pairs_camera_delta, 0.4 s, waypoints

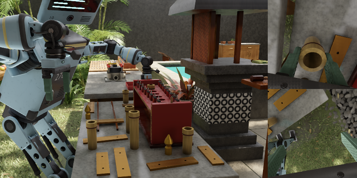R -259 13 896, 1 98 22, -22 21 -95, 110. L 97 7 1896, 1 98 21, 13 21 -97, 45. Base. Camera 506, -1 -98 -22

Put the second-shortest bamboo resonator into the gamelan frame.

R: position x=+0 y=+0 z=+0 | L: position x=+24 y=-72 z=-60 rotation rx=+0.0 ry=+0.6 rz=+0.0 grip=-10
